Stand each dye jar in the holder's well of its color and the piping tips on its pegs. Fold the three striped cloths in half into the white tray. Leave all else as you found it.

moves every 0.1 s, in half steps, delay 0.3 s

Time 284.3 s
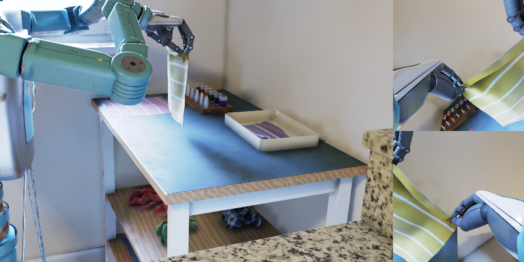C518 R497551600544589514584454527000t516544622i523554625m504553623e469555523 L482551647543589514415546473000t516455621i520442625m504444623e402540692

B555502501
B549502501
B539502500
B524502500
hold
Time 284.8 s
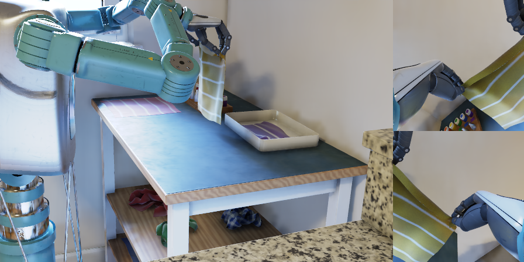C518 R526551609544589514585454528000t516544622i523554625m504553623e496555533 L510552657543589514415545472000t516455621i520442625m504444623e429540702

hold
hold
hold
hold
hold
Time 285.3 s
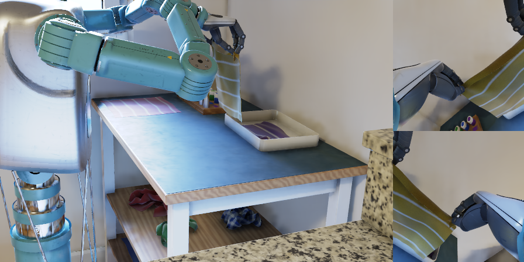C518 R530551612544589514584454528000t516544622i523554625m504553623e502555535 L515551659543589514415545472000t516455621i520442625m504444623e434540704

hold
hold
hold
hold
hold
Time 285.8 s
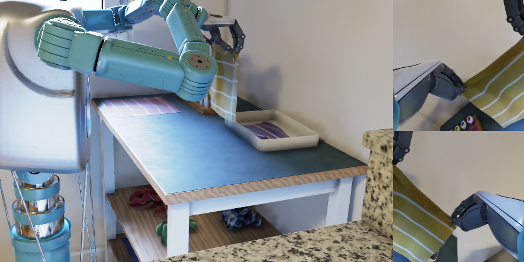C518 R531551612544589514584454528000t516544622i523554625m504553623e502555535 L515551659543589514415545472000t516455621i520442625m504444623e434540704

hold
hold
hold
hold
hold
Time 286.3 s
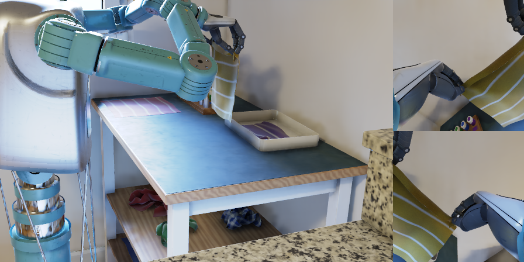C518 R531551612544589514584454528000t516544622i523554625m504553623e502555535 L515551659543589514415545472000t516455621i520442625m504444623e434540704

hold
hold
hold
hold
hold
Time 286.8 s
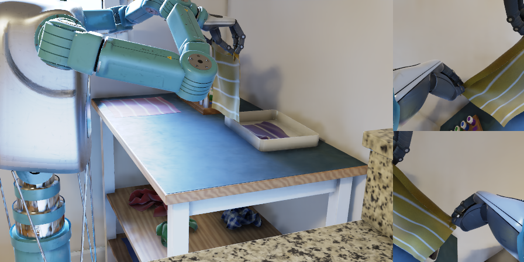C518 R531551612544589514584454528000t516544622i523554625m504553623e502555535 L515551659543589514415545472000t516455621i520442625m504444623e434540704

hold
hold
hold
hold
hold
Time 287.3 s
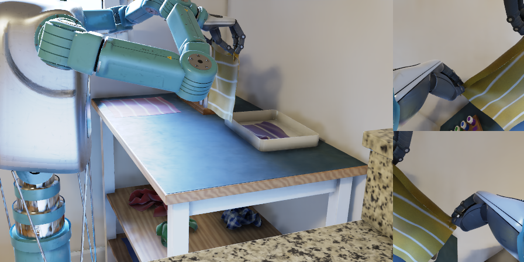C518 R531551612544589514584454528000t516544622i523554625m504553623e502555535 L515551659543589514415545472000t516455621i520442625m504444623e434540704

hold
hold
hold
hold
hold
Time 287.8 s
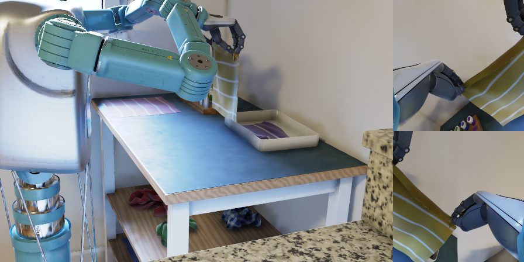C518 R531551612544589514584454528000t516544622i523554625m504553623e502555535 L515551659543589514415545472000t516455621i520442625m504444623e434540704

hold
hold
hold
hold
hold
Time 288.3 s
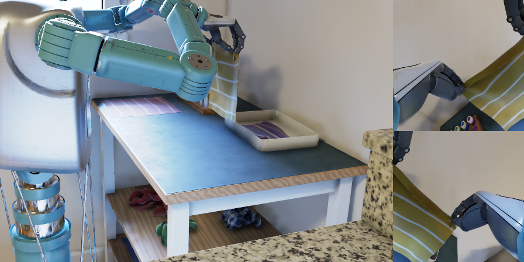C518 R531551612544589514584454528000t516544622i523554625m504553623e502555535 L515551659543589514415545472000t516455621i520442625m504444623e434540704

hold
hold
hold
hold
hold
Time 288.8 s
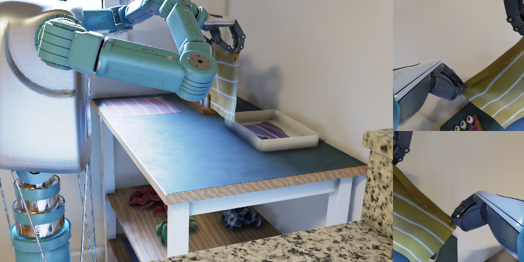C518 R531551612544589514584454528000t516544622i523554625m504553623e502555535 L515551659543589514415545472000t516455621i520442625m504444623e434540704

hold
hold
hold
hold
hold
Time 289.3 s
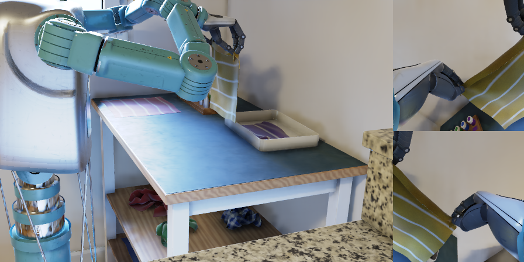C518 R531551612544589514584454528000t516544622i523554625m504553623e502555535 L515551659543589514415545472000t516455621i520442625m504444623e434540704

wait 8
R502500499 L502500499
R503500497 L503500497
R508500494 L506498494
R511502491 L511496491
R517502486 L514496488
R519502485 L517496484501500498500
R525502480 L522494482
R528502477 L526494477
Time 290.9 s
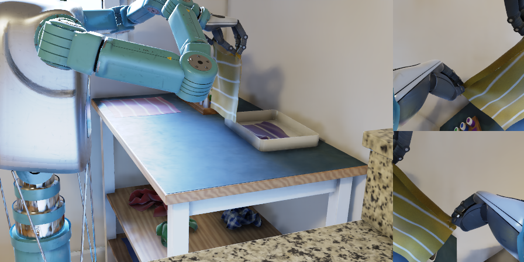C518 R533551610544589514584454528000t516544622i523554625m504553623e502555533 L517551657543589514415545472000t516455621i520442625m504444623e437540702

R530502476502500499500 L528494475
R532502476 L528494475501500498500
R534504479 L529494480
R534506483 L531498482
R532508491 L531502488
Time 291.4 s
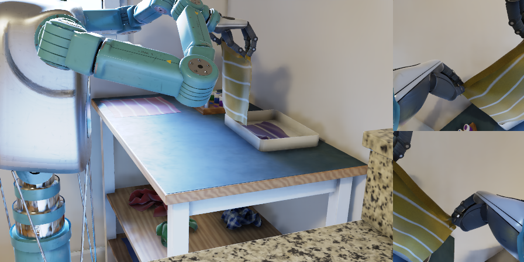C518 R541552604544588515584453527000t516544622i523554625m504553623e502557526 L524549651544589515416546472000t516455621i520442625m504444623e444540697

R530510497 L531506495
R529510502 L527508502
R526510504 L524510505
R523510507 L521510506e500500500
R521512506 L520512508501500498500
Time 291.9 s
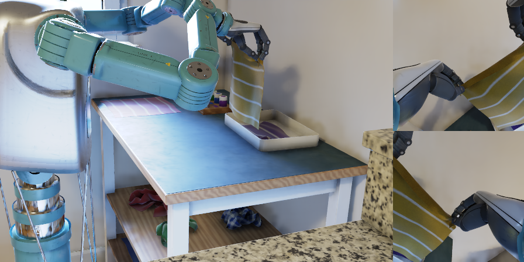C518 R549554602544589514584454527000t516544622i523554625m504553623e502557523 L532550649544589515416546472000t516455621i520442625m504444623e449540692

R517514505 L517514507
R513518504 L511520503
R508520502e499504496 L508518502
R504520501 L504518501
R502518501 L502520501
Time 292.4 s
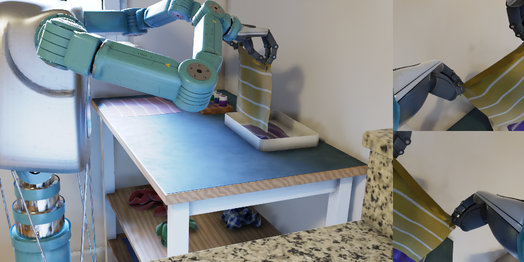C518 R554558603544588514584453527000t516544622i523554625m504553623e502559524 L537554650545588515416547473000t516455621i520442625m504444623e449541691

R500518500 L500518500
R500516500 L500516500
R500514500 L500516500
R500512500 L499512502
R500508500 L499508502
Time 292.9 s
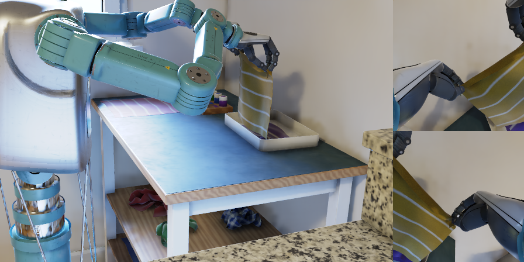C518 R555562604544588515584453527000t516544622i523554625m504553623e501561523 L537558650545588515416547473000t516455621i520442625m504444623e449544691

R500504500
hold
hold
hold
hold
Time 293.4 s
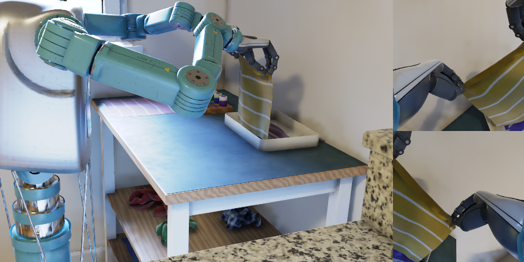C518 R555564604544588515584453527000t516544622i523554625m504553623e501562523 L537560650545588515416547473000t516455621i520442625m504444623e448545692

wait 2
L502500501
R504502501 L504502501
R508506502 L508506502
R510510503501500498500 L511510503
R513512504 L515512505
R517514505 L517514505
R519516508 L521516506501500498500
R521516506501500498500 L521516506
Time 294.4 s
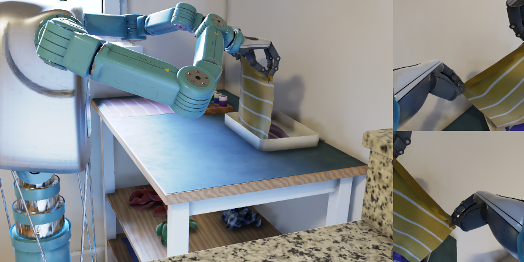C518 R556566604545588515584453527000t516544622i523554625m504553623e500562523 L539562651545588515416547473000t516455621i520442625m504444623e449546691

R521516506 L521516506
R521518506 L521516506501500498500e503502497
R521520506501500498500 L521518506
R521520506 L523518507499500496500
R520520508501500498500 L523520507
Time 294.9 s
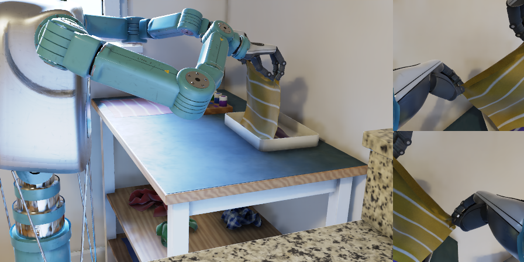C518 R562570606546588515584452527000t516544622i523554625m504553623e500564525 L545566653545588515416548473000t516455621i520442625m504444623e450548689

R520520508501500496500 L521520506501500498500
R521522506 L520522508
R522522504 L523522507501500498500
R521520506501500498500 L523522507501500496500
R520520508501500496500 L521520506
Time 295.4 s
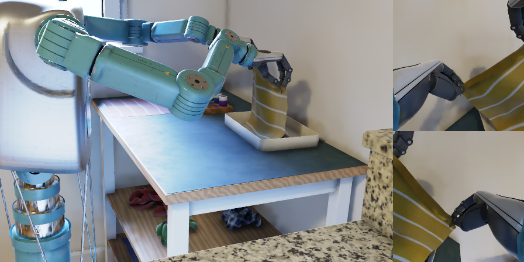C518 R567575608547587515583450527000t516544622i523554625m504553623e499565527 L551571654547587515417549473000t516455621i520442625m504444623e451550687

R521522506e498500506 L520522508
R519522506501500496500 L522522509501500496500
R521520506 L523522507
R521522506 L521522506
R521522506501500498500 L523522507501500498500
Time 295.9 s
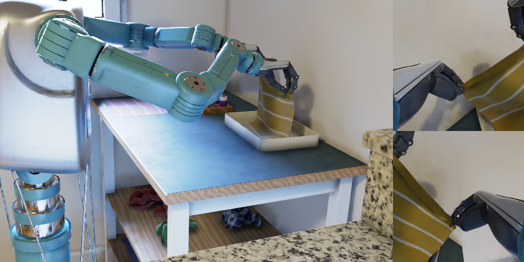C518 R573581609549586516582449526000t516544622i523554625m504553623e499566530 L557577657548586516418551473000t516455621i520442625m504444623e453553684

R519522506501500496500 L523522507501500496500
R519522506 L523520507
R520522508 L520520508
R521522506501500498500 L520522508501500498500
R521520506501500496500 L520522508501500496500e508504486
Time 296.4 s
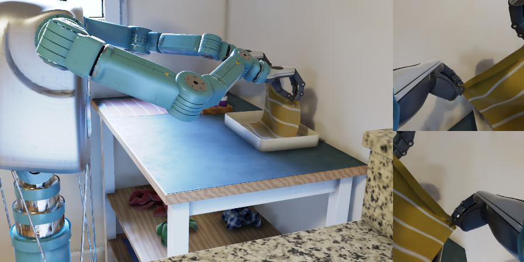C518 R578586611551585516580447526000t516544622i523554625m504553623e498567534 L563582658551585517420553474000t516455621i520442625m504444623e455556680

R519522506 L521522506
R517522505 L519522506
R508522502499500502500 L508524502499500502500
R496520499498500506500 L496520499499500504500
R490516497498500506500 L489516497498500506500
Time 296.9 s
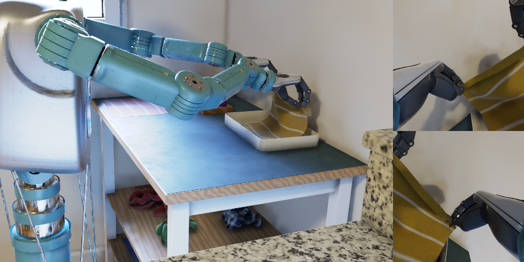C518 R584592613552584517580445526000t516544622i523554625m504553623e497567539 L568588660552584517421555474000t516455621i520442625m504444623e457557676

R490508497498500506500 L483512495498500506500
R490506497498500506500 L481510494498500506500
R489506497498500506500 L481510494498500508500
R485508495498500506500 L481510494498500508500
R483510493498500508500 L483510495498500508500
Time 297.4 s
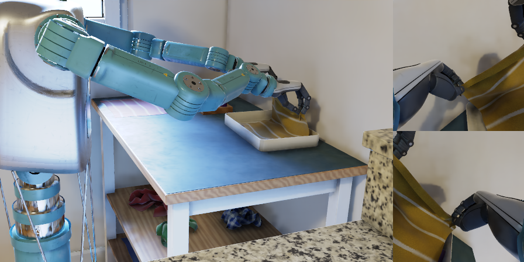C518 R583596613548586516582449527000t516544622i523554625m504553623e497568539 L566593660549586516418551473000t516455621i520442625m504444623e456559677

R483510493497500510500 L483512493497500510500
R485510495497500510500 L483512495497500510500
R485510495497500510500 L483512495497500510500
R483512495497500511500 L483510495497500510500
R485512495497500511500e504494493 L483512495497500510500
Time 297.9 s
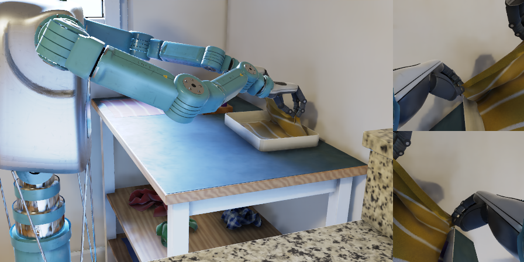C518 R578599611543589514585455528000t516544622i523554625m504553623e497569536 L561596658542590514415545472000t516455621i520442625m504444623e455559679

R487510494497500510500e504492495 L483512495495500509500e496494507
R487508496497500510500 L485512495497500510500
R487508496498500508500 L485510493497500510500
R489508497498500508500 L483514493497500510500
R490508497498500508500 L483514495497500510500
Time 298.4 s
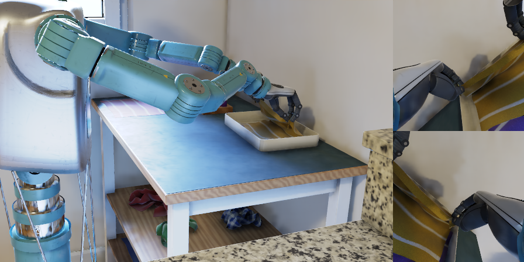C518 R574602610534593511589464529000t516544622i523554625m504553623e497568535 L557599657535593511412537471000t516455621i520442625m504444623e454559680

R489508497497500510500 L483514495497500510500
R487510496497500511500 L485512495497500511500
R487512496497500511500 L487512496497500511500
R487514496496500513500 L489512497497500511500
R487514496494500513500 L489514497495500511500
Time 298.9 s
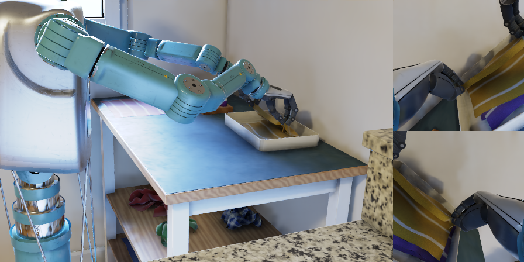C518 R571604609527596509591472530000t516544622i523554625m504553623e497569534 L552602655527596509409528470000t516455621i520442625m504445623e453559681

R489512497494500513500 L489514497495500511500
R490512497496500513500 L489514497497500511500
R492510498497500511500i497485493 L490514497497500511500
R494510498497500510500 L492512498497500510500
R497508497498500508500 L492512498497500510500
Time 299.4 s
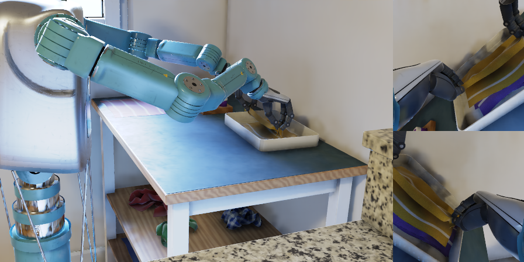C518 R567608608516599505594484531000t517544622i523555625m504553623e497568536 L548606654517598505406518469000t516455621i520442625m504445623e454559681

R496506499498500506500 L495510496498500508500
hold
L498502499499500502500
R500500500
L499500502
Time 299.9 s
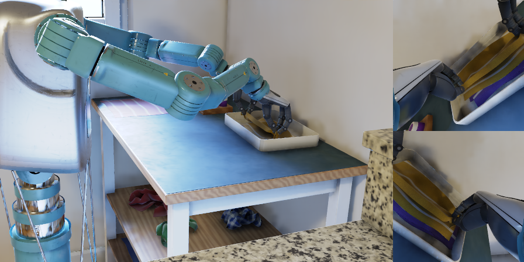C518 R565610607508600503595491531000t516545622i523555625m504553623e497567537 L546609653509600503405509469000t516455621i520442625m504445623e454559680

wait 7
L502498501
R502498501 L502496501501500498500
R504494501501500496500 L504492501502500494500
R504490501502500494500 L508488502502500492500
R506490502502500492500 L510484503503500490500
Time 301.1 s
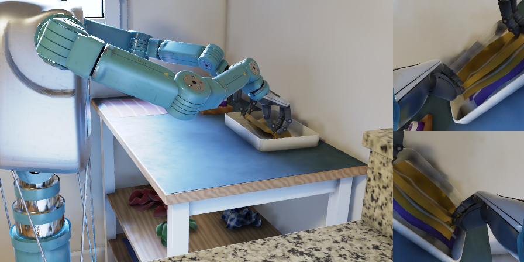C518 R565610607508600503595491531000t516545622i523555625m504553623e497567537 L546609653509600503405509469000t516455621i520442625m504445623e454559680

R508488502503500490500 L511480503503500490500
R508488502503500490500 L513478504503500489500
R508486502503500489500 L513476504504500487500e503490505
R511484503504500487500 L513478504504500487500
R513482504505500485500 L515482507505500489500
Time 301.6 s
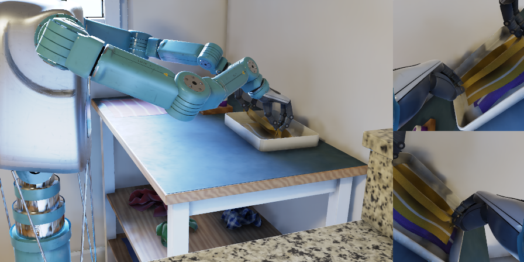C518 R567607608516599505594484531000t516544622i523555625m504553623e497568536 L549604654517598505406518469000t516455621i520442625m504445623e454559680

R517484505505500485500 L519484508503500489500
R519488506505500485500 L521486506503500489500
R521492506504500487500 L521490506503500489500
R519494506504500487500 L523492507503500489500
R517496505505500489500 L525494508503500489500
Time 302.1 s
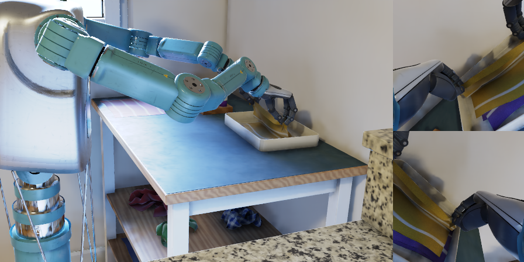C518 R572603609528595509591470530000t516544622i523555625m504553623e497568535 L554599656528596509409529470000t516455621i520442625m504445623e454557681

R517496505505500491500 L525496508503500489500
R517496505503500490500 L522496509503500490500
R515496507503500490500 L522494509503500490500
R515498505503500490500 L525494508505500489500
R515498505503500490500 L525496508505500489500
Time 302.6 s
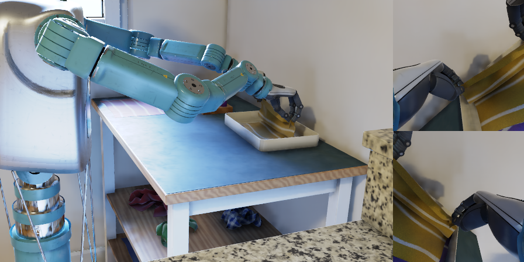C518 R577601611537592512587461529000t516544622i523554625m504553623e497569537 L561598658537592512412539471000t516455621i520442625m504444623e456558678

R515498505503500490500 L525496508503500489500
R515498505502500492500 L523494507501500490500
R513498504502500494500 L517498507502500494500
R508500502 L509502505
R498504499499500502500 L498506499499500502500
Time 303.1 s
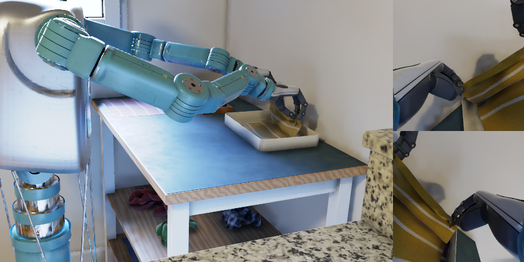C518 R581600612544588514584453528000t516544622i523554625m504553623e496569539 L567596660545588514416547473000t516455621i520442625m504444623e457559675

R490506497498500506500e504494495 L487508494498500506500
R489506497498500508500e504494493 L481508494497500510500
R489506497498500508500 L481510494497500511500
R487508496497500510500 L483510495497500510500
R487506494497500510500 L483510495497500510500
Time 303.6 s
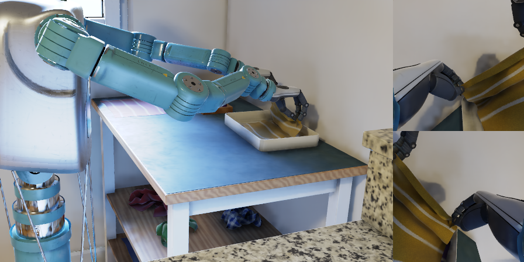C518 R580601612543589514585455528000t516544622i523554625m504553623e496568539 L566598660542589514415545472000t516455621i520442625m504444623e457559675

R485506493497500511500 L481510494497500511500e497492510
R485508495497500511500 L483510495497500511500e500490508
R485510495497500511500 L485510495497500510500
R485510495497500511500 L485510495497500510500
R485510495496500513500 L485510495497500510500
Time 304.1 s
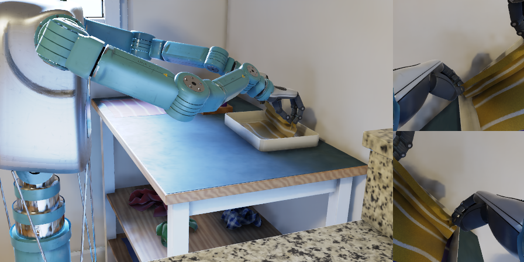C518 R576603611534593511589464529000t516544622i523554625m504553623e497568537 L561601658534593511411536471000t516455621i520442625m504445623e457558677

R487510496497500511500 L487510496495500511500
R490508497497500510500 L489510497497500511500
R492508498498500508500 L489510497497500510500
R492506498496500507500 L489512495497500510500
R492506498496500507500 L487512496497500510500
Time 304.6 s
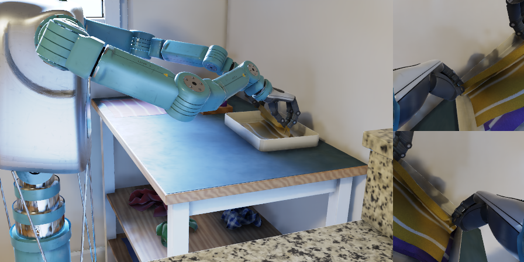C518 R573606609525597509592474530000t516544622i523554625m504553623e497568537 L557603657525596508408526470000t516455621i520442625m504445623e456558678

R490506497497500510500 L489512497497500510500
R490510497497502510500 L489512497497500510500
R490512497497500510500 L490512497498500508500
R492512498497500510500 L492512498498500508500
R495512496497500510500 L494512498498500506500
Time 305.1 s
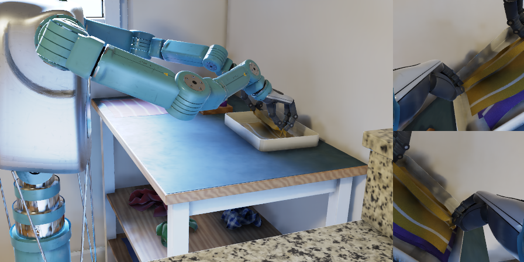C518 R570608609517598506593482530000t516544622i523555625m504553623e497568538 L554607656517598506406518470000t516455621i520442625m504445623e456558677

R494510498498500508500 L494512498498500506500i500516494
R496508499 L494512498498500506500
R498504499499500502500 L496512499
R500502500499500502500 L498510499499500504500t502482492
R500502500 L498508499
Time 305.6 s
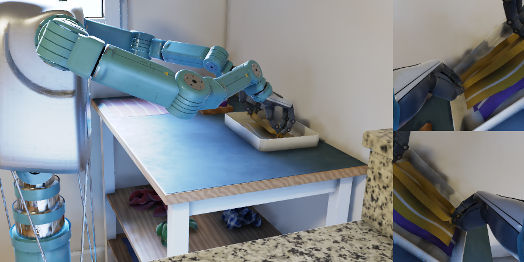C518 R568611608511599504594489531000t516545622i523555625m504553623e497567539 L552610655511599504406512469000t516455621i520442625m504445623e456559677

hold
Lm500504498
Li500517493
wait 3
Lm500504499
hold
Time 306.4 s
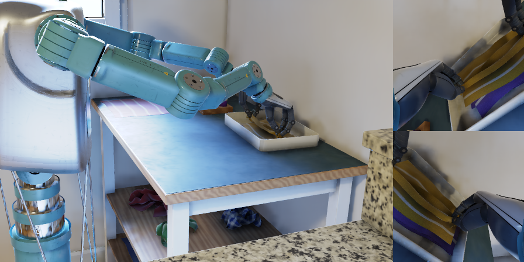C518 R568611608510599504595490531000t516545622i523555625m504553623e497567539 L551611655510599503405510469000t517455622i522442625m504445623e457559676

hold
R498500499 L498500499t501482491
R496498499499500502500 L497500497499500502500
R492498498499500504500 L493500496
R489498497499500504500 L489500497499500504500
R487500494499500504500 L486502498498500506500
R487500494499500504500 L487502496
R489502497498500506500 L489502495499500504500
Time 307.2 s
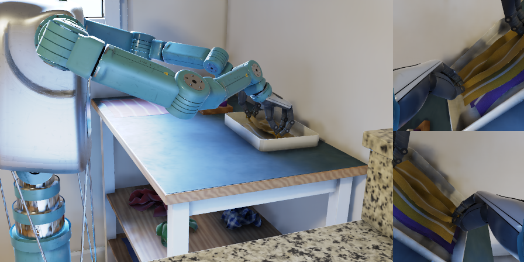C518 R567611608508600503595491531000t516545622i523555625m504553623e497567538 L550611654509600503405509469000t517455622i522442625m504446623e456559677

R492502500498500506500 L490504497498500506500
R496504499496500505500 L496506499498500506500
R500504500498500506500 L502508501498500506500
R502506501499500504500 L502508501
L502504501498500501500
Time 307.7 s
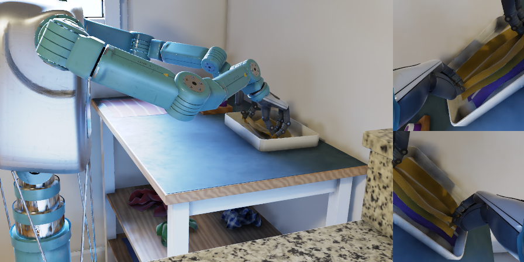C518 R564612607504600502595495531000t516545622i523555625m504553623e497568538 L547612653504600502405505469000t517455622i522442625m504446623e456560677

R502502501499500502500
hold
hold
hold
L502502501
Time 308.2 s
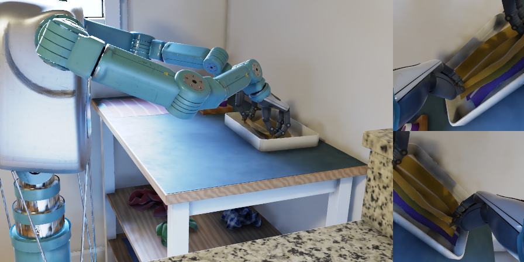C518 R564612607501600501595499531000t516545622i523555625m504553623e497567539 L547613653502600500405502469000t517455622i522442625m504446623e456560676

R502502501 L502504501499500502500
R504504501 L504504501
R505506504 L506504502
R505506504499500502500 L506506502499500502500
R506506502 L506506502
R506504500 L506504502
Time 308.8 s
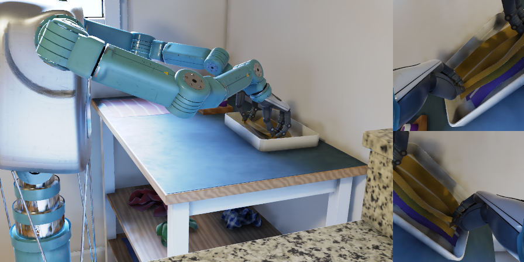C518 R565613607501600501595499531000t516545622i523555625m504553623e497567540 L548614654501600500405501469000t517455622i522442625m504446623e457560675

R504502501 L504502501
Rt501510495i498491496m500500499 L502502501t500490496i498511496m500499500
Rt499494500i498503499m500508501 Lt499506501i499499499m500492502
Rt499483502i498511500m500513502 Lt498518502i499492500m500487502
Rt500481503i499512501m500513502 Lt499520502i500491500m500488501
